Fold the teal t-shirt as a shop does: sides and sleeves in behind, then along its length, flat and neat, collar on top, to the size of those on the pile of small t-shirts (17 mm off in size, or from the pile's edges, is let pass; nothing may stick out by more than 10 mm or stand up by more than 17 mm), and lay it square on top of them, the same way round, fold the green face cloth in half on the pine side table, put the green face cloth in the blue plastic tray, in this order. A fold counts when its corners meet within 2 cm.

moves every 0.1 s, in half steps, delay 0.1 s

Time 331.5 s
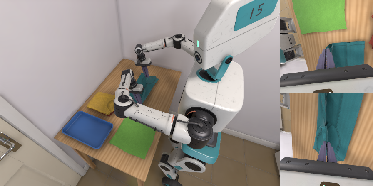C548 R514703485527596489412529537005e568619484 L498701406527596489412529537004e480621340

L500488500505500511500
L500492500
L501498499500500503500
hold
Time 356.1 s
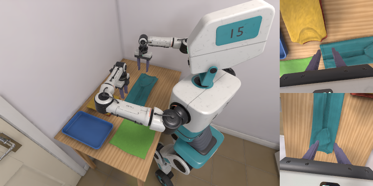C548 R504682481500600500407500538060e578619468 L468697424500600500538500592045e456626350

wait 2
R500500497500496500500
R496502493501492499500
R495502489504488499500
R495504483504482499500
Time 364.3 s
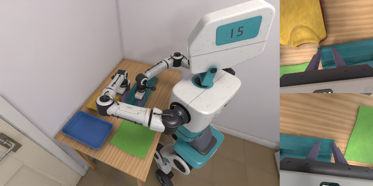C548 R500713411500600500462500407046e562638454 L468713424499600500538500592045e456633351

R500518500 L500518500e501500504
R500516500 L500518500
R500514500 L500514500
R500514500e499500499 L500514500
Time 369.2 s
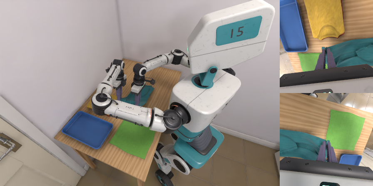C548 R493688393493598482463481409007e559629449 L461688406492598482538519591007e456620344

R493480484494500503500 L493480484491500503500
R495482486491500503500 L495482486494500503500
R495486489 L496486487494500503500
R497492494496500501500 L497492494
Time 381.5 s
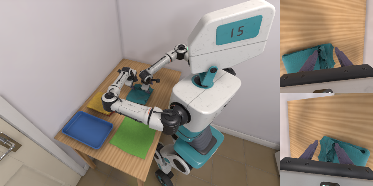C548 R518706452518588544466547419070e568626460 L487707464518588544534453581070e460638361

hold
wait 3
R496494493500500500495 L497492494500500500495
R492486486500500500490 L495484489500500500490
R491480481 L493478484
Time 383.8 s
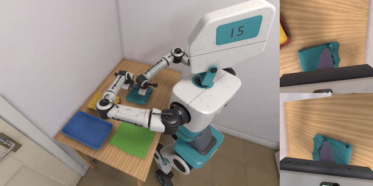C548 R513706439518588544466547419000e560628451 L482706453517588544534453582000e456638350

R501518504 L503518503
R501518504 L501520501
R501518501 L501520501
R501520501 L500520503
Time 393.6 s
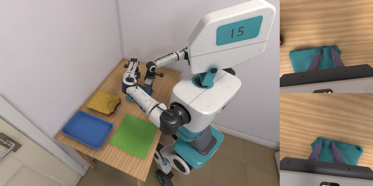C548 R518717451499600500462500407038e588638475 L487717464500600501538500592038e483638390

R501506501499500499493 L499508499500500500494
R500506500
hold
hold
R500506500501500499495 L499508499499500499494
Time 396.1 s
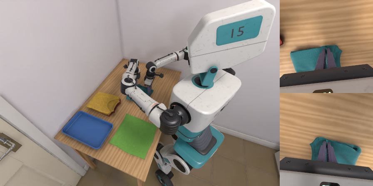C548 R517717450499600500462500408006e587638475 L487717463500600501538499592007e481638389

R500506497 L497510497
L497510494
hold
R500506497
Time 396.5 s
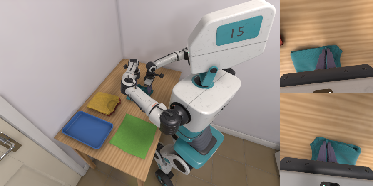C548 R517717450499600500462500408005e587638475 L487717463500600501538499592006e481638389

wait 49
R501506499499500499503 L497510497499500501514
R500506500499500499507 L499510499499500501507
R500506500
R501506501500500500506 L500510500
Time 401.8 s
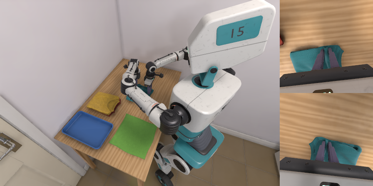C548 R517717450500600500462500408012e587638475 L486717463499600501538499592019e481638389

L500510500499500499490
R501506501500500500507 L501508501499500499510
R501506501
R501506501499500499507 L500508503500500500522
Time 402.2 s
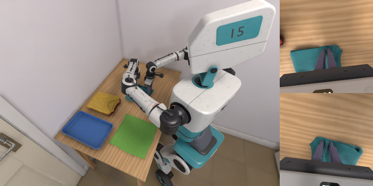C548 R517717450499600501462500408024e587638475 L487717463500600500538500592009e482638389

hold
R501506501499500499506 L500508503500500500529
hold
R501506501500500500507 L501508501500500500527
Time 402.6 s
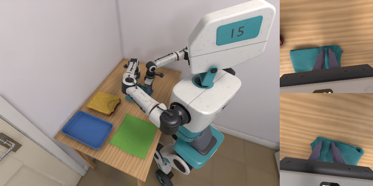C548 R518717451500600500462500408037e588638475 L487717464500600501538500592028e482638390

R503506503 L501508501
R501504501499500499507 L501508501499500501507
R501504501 L501508501
R503506500 L500508500
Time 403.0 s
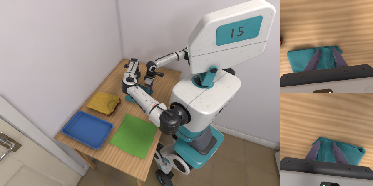C548 R518717451499600500462500408050e588638476 L487717465499600501538500592050e483638390

hold
hold
hold
R501494501 L500496500
R501480501 L501484501
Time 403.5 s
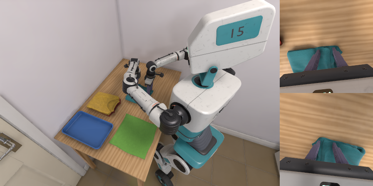C548 R518717451500600500462500408050e588638476 L487717465499600500538500592050e484638391

R501470501 L501472501
R500464503 L501462501
R500460503 L500460503
R500460503e501474501 L501462504e506476503
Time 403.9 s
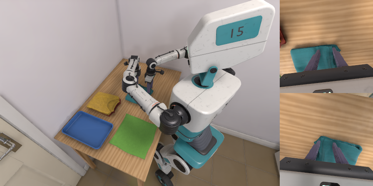C548 R518710452500600500462500408050e589636476 L487711465499600500538500592050e483636390

R500466503 L503468503e504476502
R501474501 L501472501
R500486500 L500484500
R500496500
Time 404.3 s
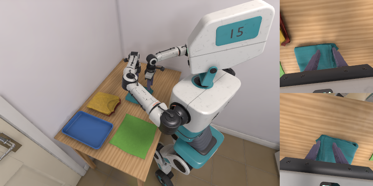C548 R518703452500600500462500408050e589631476 L487704466499600500538500592050e484631391

hold
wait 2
R497502497 L499502499 B500500498
R496502496500498500500 L496500496 B500500495
R496500496 L493500493500498500500 B501500492
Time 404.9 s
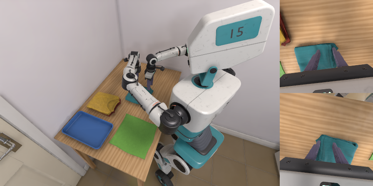C548 R518703452500600500461500408050e589631476 L488704466499600500539500592050e484631391

R494500494501498501500 L493500490 B501500489
R493500493500498500500 L492500488500496500500 B502500487
R490500490500496500500 L489500486 B502500485
R488500487500496500500 L485500484499496499500 B502500484
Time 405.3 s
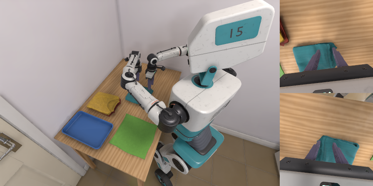C548 R520703454500600500460500408050e591631475 L489704467499600500540500592050e482630392

R486500486500494500500 L485500481499494499500 B501500484
R483500485500494500500 L483500480500494500500 B501500485
R483500485500494500500 L481500480500494500500 B501500487
R485500487500496500500 L479500481500494500500 B501500490
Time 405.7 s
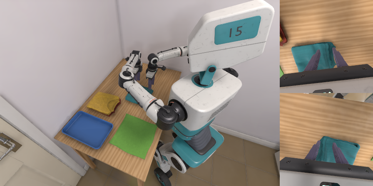C548 R521703454500600500460500409050e593631474 L491704468499600500541500591050e479630394

R486500488500496500500 L482500484500496500500 B501500493
R488500490500496500500 L488500487 B501500495
R489500494 L489500488500498500500
R492500494500498500500 L490500493500496500500
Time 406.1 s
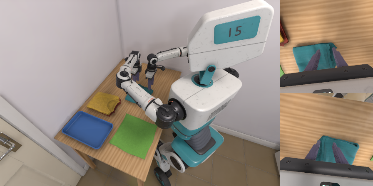C548 R519703453500600500460500408050e592631472 L489704467499600500540500592050e475630394

R494500494 L492500494
R494500497501498501500 L496500496
R497500500
hold
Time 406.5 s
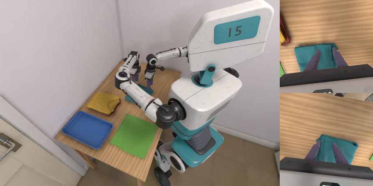C548 R518703452500600500462500408050e591632472 L488704466500600500538500592050e474630392

hold
R500500500
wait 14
R501506501496502501500 L503506503496502501500
R503512506494504503503 L504512507494504503503
R504518510493504504500 L508516512493504504500
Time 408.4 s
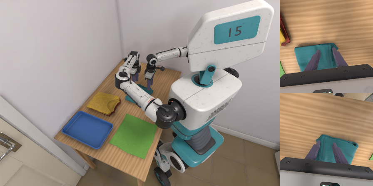C548 R518704452499600499461499408050e591632472 L488704466499600499539501592050e475630393

R504520510491504503500 L508518512493504504500
R504522510491504503500 L508520512491504503496
R504522510493504504495 L505520511491504503495
R503520506493506504500 L505520509493504504500
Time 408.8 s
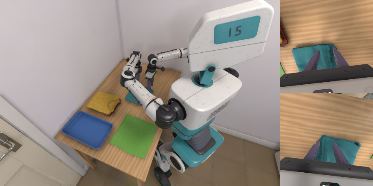C548 R519708455497600494458493409053e595636474 L489708469497600493542508591053e482633399

R503518503493506504500 L504518504494504503500
R501518501496502501505 L501516501497504503500
R500516500 L499516501
R499514499 L500514500500500500500
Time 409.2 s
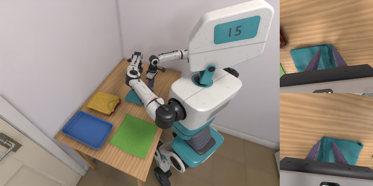C548 R520712455494599489456488411048e597639475 L490712470495599489544512589048e488636403

R500514500 L500514500
R500516500 L501514501
R500514500 L500514500
R500512500 L500512500
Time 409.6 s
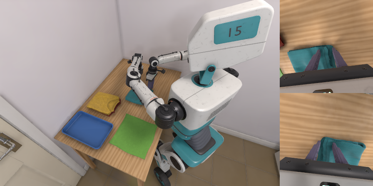C548 R519715455494599489456488411048e597641475 L490715470495599488544513589048e488638403

R500512500 L500512500
R500510500 L500512500
R500508500 L500510500
R500506500
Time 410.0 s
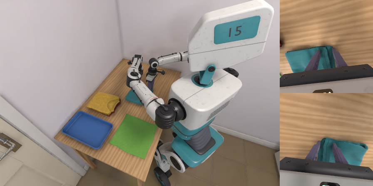C548 R519718455494599489456488411048e597642474 L490718470495599489544513589048e488639403

hold
hold
R499504499497500500493 L499506499499500501494
R499504496496500501490 L499506496497500503490
R497504494496500501500 L497506494496500501500
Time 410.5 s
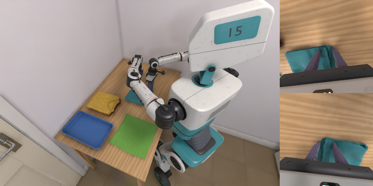C548 R519718455494599488456487411048e597643474 L490718470494599489544513589048e489639403

R497506494496500501500 L496504493496500501493
R497504494496500501491 L496504493494500503500
R499504493496500501490 L497504494494500503496
R499504496494500503500 L496506493494500503500
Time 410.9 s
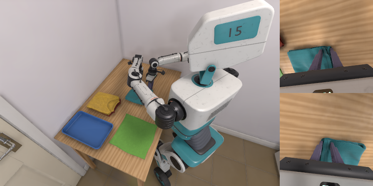C548 R519718454493599486456484412031e598644475 L490718469493599486544516588032e490639404

R499504496494500503500 L496506493494500503500
hold
L497506497
R500506497499500499500
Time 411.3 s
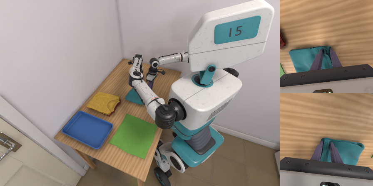C548 R518718454491598483456481412029e599644475 L490718468492598483544519588029e492640405

hold
hold
R499504496496500501495 L496506496496500501496
R497504494491500503490 L496506493493500504490
R497506494490500504500 L496506493490500507500
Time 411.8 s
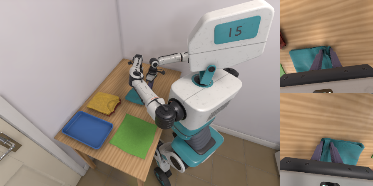C548 R518718453491598482456480412029e599645475 L489718468492598482544519588029e493640406

R499506493490500504490 L496506493489500505490
R499504493491500503493 L496506493493500504500
R499504496496500501490 L494506494496500501493
R499506496 L494504494
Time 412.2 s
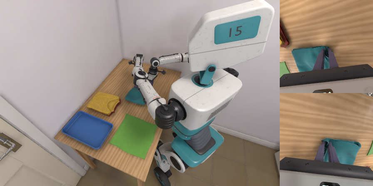C548 R518718452488596477457474414014e600646475 L489718467489597477543526587016e499641408

R500506497 L499506496499500501500
R500506497 L497506497
hold
R501506499499500499495 L497506497500500500496
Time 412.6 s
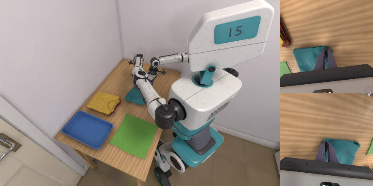C548 R517717452487596476457473414011e600647475 L489717466488596476543527586011e499641408

hold
L497506500
hold
R501508501501500499495
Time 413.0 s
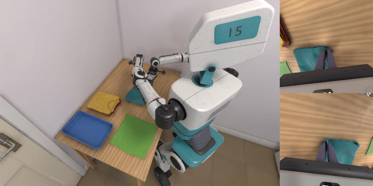C548 R517717451487596475457472414009e600647475 L488717466488596476543527586009e498641408

hold
hold
hold
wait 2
R501498499497500500500e499492501 L497496497499500501500
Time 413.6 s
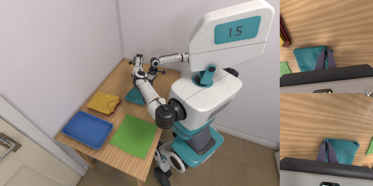C548 R517717451487596475458472414008e600647475 L488717466488596476543527586009e498641408

R499486496 L496484496496500501500
R499476496496500501500 L494472494494498503500
R497466491494500503500 L496464493494500503500
R497460491494500503500 L496460493496500504500
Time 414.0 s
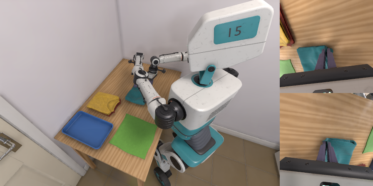C548 R517713450486595473458470415008e601645476 L488713465487595472542531585008e499640409

R495458491494500503500 L496460493496500504500
R496460493493500501500 L496460493494500503500
R496462493493500501500 L496462493494500503500
R496466493494500503500 L496468493494500503500
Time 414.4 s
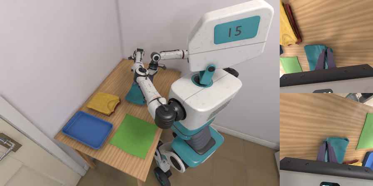C548 R516704449485594469458465416008e601642476 L487704463484594469542534584008e500636409

R497474494496500501500 L497474494496500501500
R499486496 L500484497
R499496499499500501500 L499496499499500501500
R500500500
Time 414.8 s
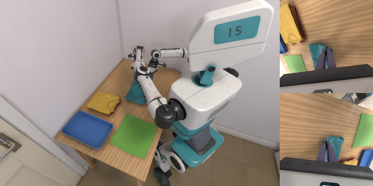C548 R515699448484593467459463417008e601640476 L486699462484593467542537583008e501633409

hold
hold
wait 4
L497500500
hold
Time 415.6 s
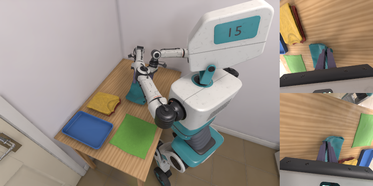C548 R515699448483593467459463417008e602641476 L486700462483593467542537583008e502634410

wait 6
L500500500
R499498499 L500498500
R497488494503500497500 L497488494503498500500e471482489
R495476489507500496500 L495476489506500497500e441464473
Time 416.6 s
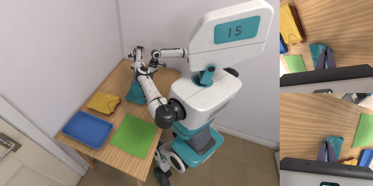C548 R515699448483593467459463417008e601641476 L486699462483593467542537583008e502634410

R492466483507500496500 L490466484509500495500
R491462481507500496500 L492460483509500495500
R491458479507500496500 L492456480507500496500
R491454479507500496500e478460488 L491454479507500496500
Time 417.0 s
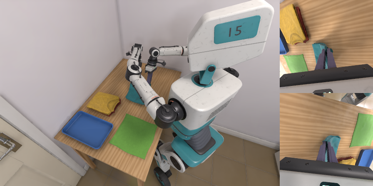C548 R513692444486595473458469415008e597635475 L484692459486595473543530585008e489626403

R491452479507500496500 L489452477509498495500
R489454480509500495500 L488452479509498495500
R489456480509500495500 L489454480507500496500
R491456481507500496500 L489456480507500496500
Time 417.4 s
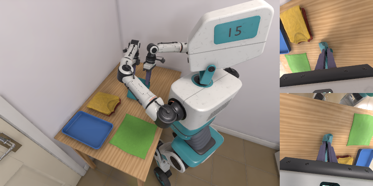C548 R511681439490597479457477413008e591627472 L482681454489597479543523587008e478620395

R492456483509496497500 L489458480507496496500e474474467
R490456484510494496500 L489456480509494495500e475472465
R490456484510494496500 L488456481509494495500
R490456484510492496500 L488456481509494495500
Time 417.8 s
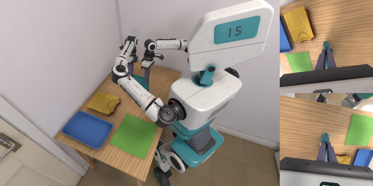C548 R509672436493599485458484411008e585620467 L480672450493599486541516590008e472614387

R492458486510492496500 L488458481509492497500
R493460490509494495500 L489460480509492497500
R494464494509494495500 L491464481509492495500
R494468497509492497500 L492468486509492495500
